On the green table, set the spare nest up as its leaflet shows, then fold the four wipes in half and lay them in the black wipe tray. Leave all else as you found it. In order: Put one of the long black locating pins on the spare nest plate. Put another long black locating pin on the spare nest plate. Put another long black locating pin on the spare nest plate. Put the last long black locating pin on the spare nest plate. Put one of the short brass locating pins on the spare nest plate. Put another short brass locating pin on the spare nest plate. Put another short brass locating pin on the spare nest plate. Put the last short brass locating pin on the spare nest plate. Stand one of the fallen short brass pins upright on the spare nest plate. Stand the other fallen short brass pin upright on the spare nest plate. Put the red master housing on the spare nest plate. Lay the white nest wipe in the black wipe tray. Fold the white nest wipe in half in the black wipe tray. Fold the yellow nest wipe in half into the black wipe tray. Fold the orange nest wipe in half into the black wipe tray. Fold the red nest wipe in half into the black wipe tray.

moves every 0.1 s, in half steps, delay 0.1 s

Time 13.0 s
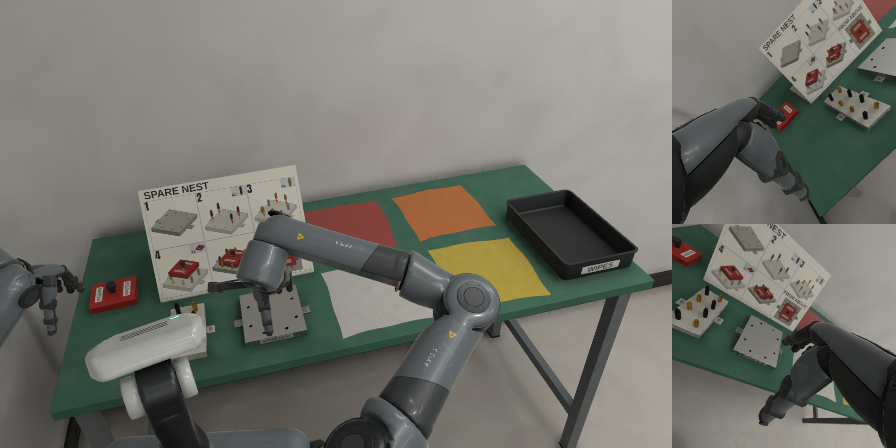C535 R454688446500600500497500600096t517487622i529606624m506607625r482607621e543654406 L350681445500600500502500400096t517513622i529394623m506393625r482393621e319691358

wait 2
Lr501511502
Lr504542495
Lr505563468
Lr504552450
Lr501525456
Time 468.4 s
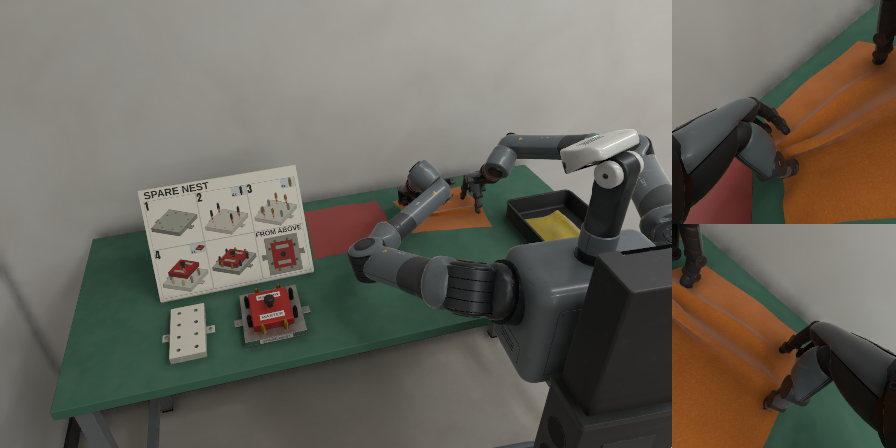C535 R594735608499600502475498597049t517501625i527589628m506545565r487542557e668659532 L547735597500600501525501403025t517481623i526424625m506456568r487459561e508699494

Rt500497500i501507499m500499502r500499502 Lt500508501i500495501m500500503r500500503
Rt500490498i501512497m500499507r500498506 Lt500521501i502481501m500500504r500500504
Rt500486497i501515496m500499509r500498507 Lt500528500i502475500m500500505r500500504
Rt500487497i501513497r500499506 L498506501t501528497i503472497
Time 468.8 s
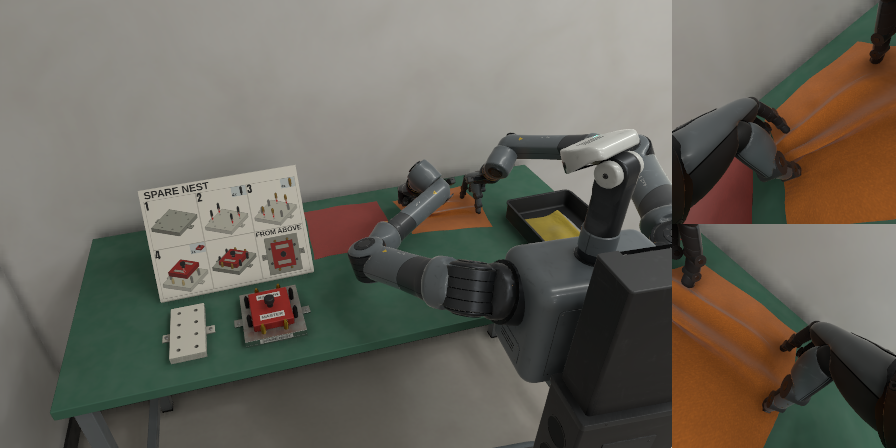C535 R594735608499600502475498597059t517495624i528597626m506544571r487540563e667659532 L547735597500600501525501403049t517498625i527410627m506456573r487459565e508699494

Rt501489497m500500504r500500504 Lt500518496i502479495
Rt501493498 Lt500512496i501486495
R500500500i500501500 Li500497499
Rt500499499 Lt500501500i500503501
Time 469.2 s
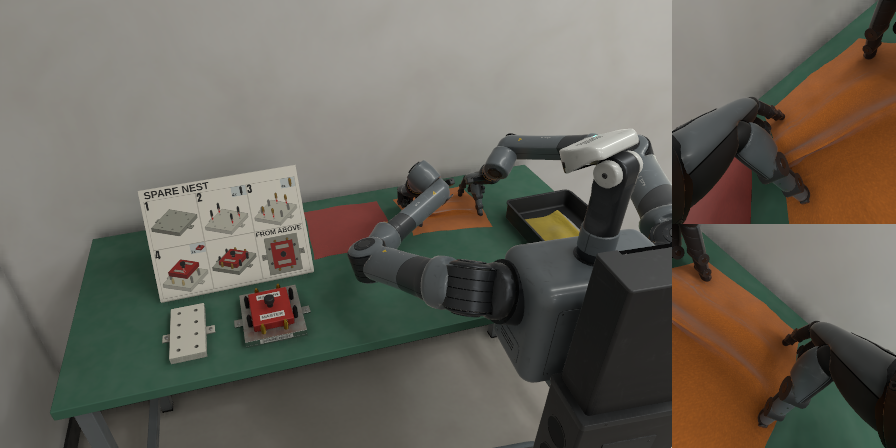C535 R594735608499600501475498597074t517484621i529605623m506543575r487540566e667659532 L547736597500600500525500403077t517516621i530390622m506456575r487459566e508699494

Rt500503501 Lt500497501
hold
Lt500497501
Lt500498501i500501501
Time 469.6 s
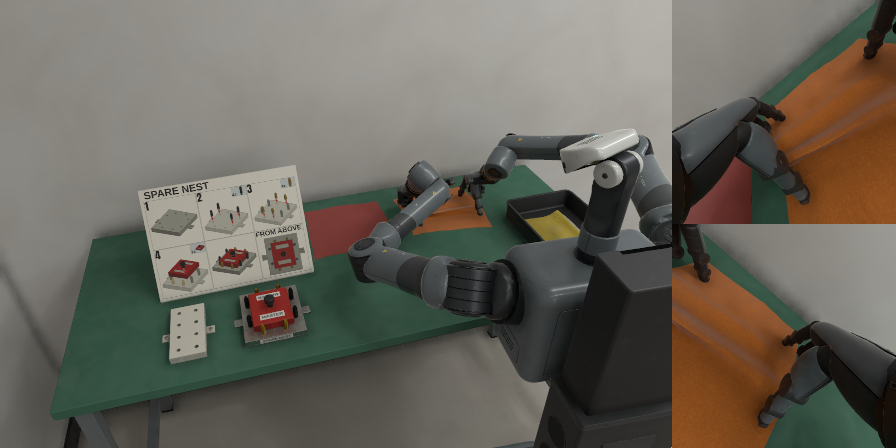C535 R594735608499600502475498597072t517486621i529605624m506543575r487540566e667659532 L547736597500600500525500403073t517514621i529394623m506456575r487459566e508699494

hold
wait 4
Li500498499
hold
hold
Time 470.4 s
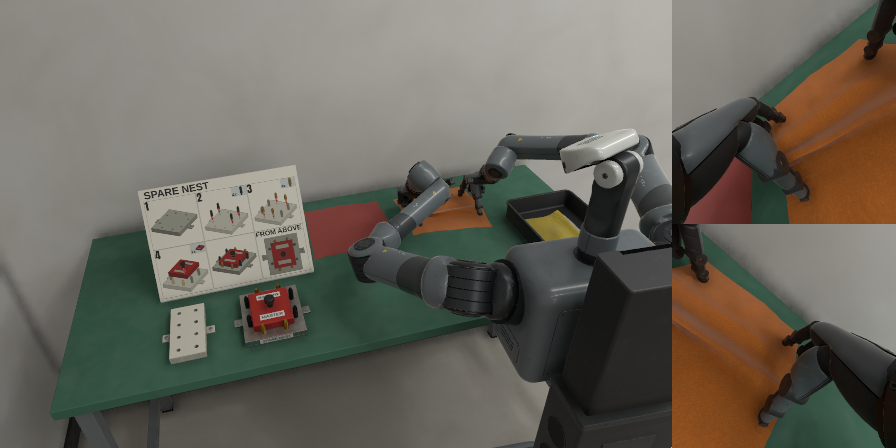C535 R594735608499600502475498597072t517486622i529605624m506543575r487540566e667659532 L547735597500600501525501403070t517513622i529397624m506456575r487459566e508699494

R500502500 Li500497499
hold
hold
Rt499501501 Li500498499
Li500499500
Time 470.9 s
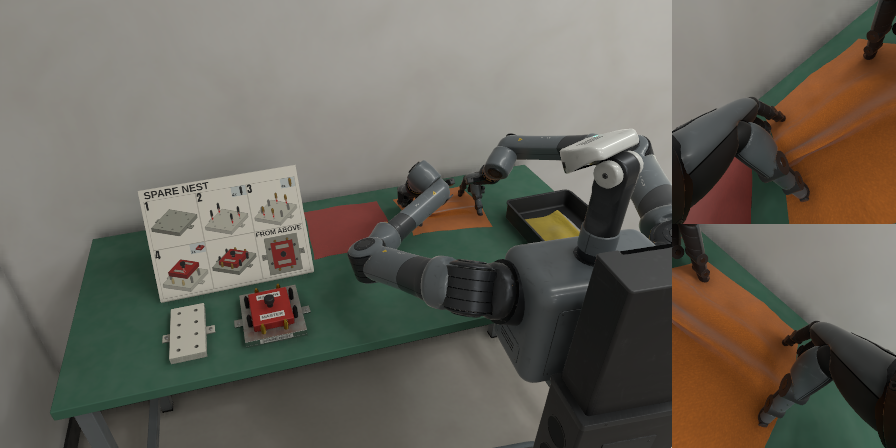C535 R594735608499600502475498597072t517486621i529605624m506543575r487540566e667659532 L547736597500600501525500403071t517513622i529394624m506456575r487459566e508699494

Li500499500
R500502500 L500502500i500499500
Rt500502501e496496500 Li500501500
hold
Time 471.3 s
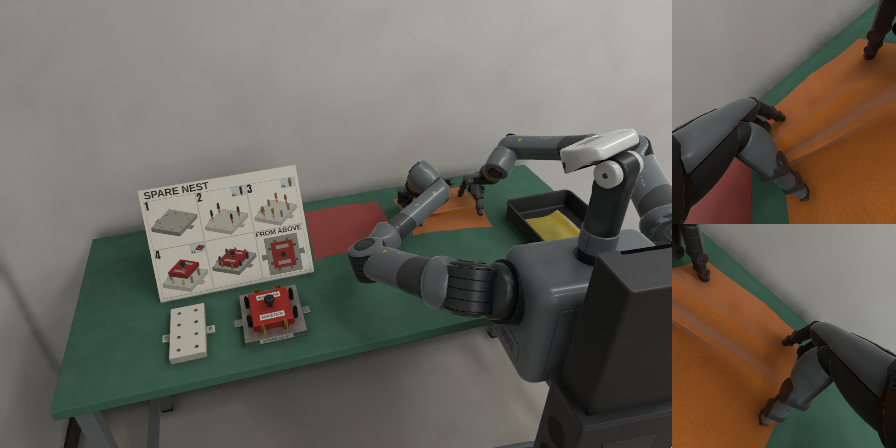C535 R594736608499600501475498597072t517486621i529605624m506543575r487540566e667659532 L547736597500600501525500403071t517513622i529394623m506456575r487459566e508699494

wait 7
Li500501500
hold
Li500502501
Li500503501
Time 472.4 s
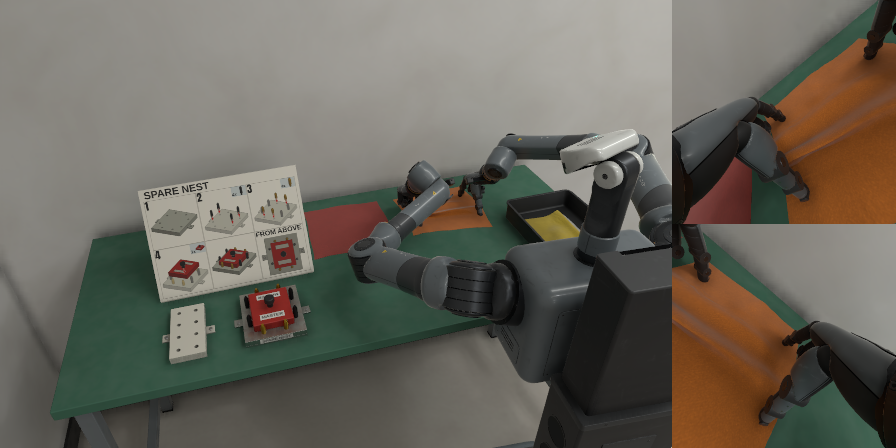C535 R594735608499600501475499597071t517487622i529605624m506543575r487540566e667659532 L547736597500600500525500403071t517513622i529395623m506456575r487459566e508699494

Li500505502
Li500506501
Li500506501
Li500506501
Li500505501
Li499506502
Li499507502
Li499507502
